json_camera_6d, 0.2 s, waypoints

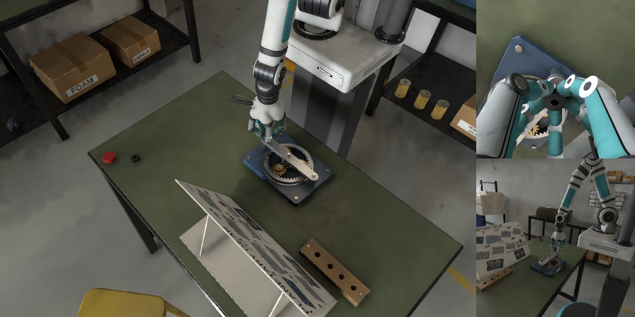R 89 -84 1152, 3 59 81, 92 -33 21, 20, tips 0 -18 146, 16 -5 146, 10 14 146, -12 15 146, -19 -6 146. Base. Camera 1839, -3 -59 -81
{"arm": {"position": [0.089, -0.084, 1.152], "rotation": [-0.385, -0.739, 0.553, 0.922, -0.326, 0.207], "gripper": 0.020, "thumb": [0.000, -0.018, 0.146], "index": [0.016, -0.005, 0.146], "middle": [0.010, 0.014, 0.146], "ring": [-0.012, 0.015, 0.146], "little": [-0.019, -0.006, 0.146]}, "base": [0.000, 0.000, 0.000]}

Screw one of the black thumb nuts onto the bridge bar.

{"arm": {"position": [0.087, -0.084, 1.157], "rotation": [-0.385, -0.739, 0.553, 0.922, -0.326, 0.207], "gripper": 0.021, "thumb": [-0.001, 0.011, 0.126], "index": [-0.021, 0.007, 0.114], "middle": [-0.016, -0.015, 0.113], "ring": [0.015, -0.018, 0.109], "little": [0.022, 0.004, 0.110]}, "base": [0.000, 0.000, 0.000]}
